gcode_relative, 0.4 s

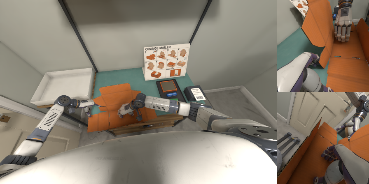R 361 43 867, 0 0 -100, 2 100 0, 61, tips 17 8 125, 22 84 125, 4 83 125, -12 85 121, -28 87 109. L 421 277 884, -32 -19 -93, -59 80 4, 85, tips 15 2 125, 21 -97 126, 4 -98 125, -12 -99 122, -28 -101 104. Base. Head -9 57. Camera 114 -10 1568, 54 -8 -84, -15 -99 0

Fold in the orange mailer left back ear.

T1 G91 G1 X0.0 Y0.0 Z0.0 A0.0 B0.0 C0.0 S46.1
T1 M100 (thumb) -0.1 -2.0 0.0
T1 M100 (index) -0.5 1.4 -0.3
T2 G91 G1 X-37.9 Y-14.8 Z-2.4 A0.9 B-0.1 C15.2 S69.2
T2 M100 (thumb) 0.1 -14.2 1.0
T2 M100 (index) -0.3 7.2 1.4
T2 M100 (middle) 0.0 4.1 0.4
T2 M100 (ring) 0.0 4.3 0.0
T2 M100 (little) 0.1 5.1 3.4
